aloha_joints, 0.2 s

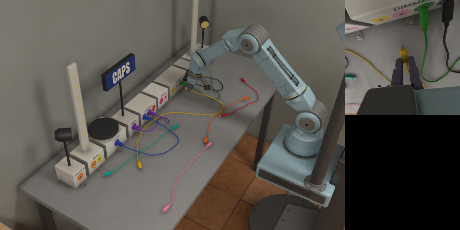R joints -5 41 -10 95 5 36 -23, 656 -18 68, 25 1 -97, 0 -100 0, 11. Torso joints 464. Base. Camera -167 1444 1286, 41 -65 -64, -84 -54 1
[-0.083, 0.717, -0.178, 1.650, 0.092, 0.633, -0.405, 0.16, 0.464, 0.000, 0.000, 0.000]

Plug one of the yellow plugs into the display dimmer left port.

[-0.121, 0.776, -0.181, 1.575, 0.087, 0.650, -0.371, 0.00, 0.464, 0.000, 0.000, 0.000]
